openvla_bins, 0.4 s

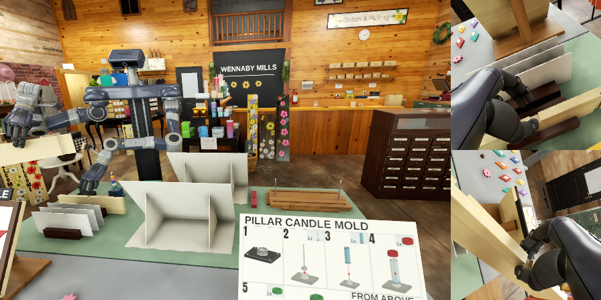R -822 -25 839, -26 96 13, 51 25 -83, 12, tips 15 32 124, 24 59 125, 7 60 125, -10 43 56, -22 42 51. L -659 192 1005, -31 89 33, 13 -31 94, 25, tips 15 -27 124, 23 -67 125, 6 -67 125, -10 -40 67, -21 -39 60. Base. Camera 1446, -3 -95 -30

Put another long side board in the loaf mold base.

133 122 98 128 168 141 0 128 128 128 128 128 128 128 128 128 128 128 128 128 128 128 127 129 129 128 128 128 66 128 128 128 128 128 128 128 128 128 128 128 128 128 128 128 128 128 128
